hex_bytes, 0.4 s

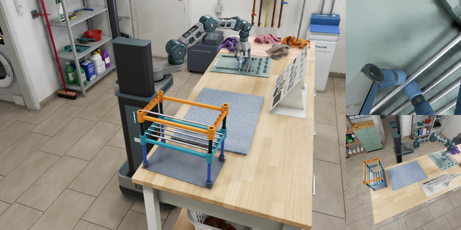R 466 904 2067, 0 100 0, 95 0 -32, 2, tips 0 -7 156, 119 0 143, 0 13 156, -119 0 143. Base. Camera 1812, -2 55 84, 100 4 0

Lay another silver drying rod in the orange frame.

8008027D0800800800FFF8008008007ED800810800800800821800818800800800
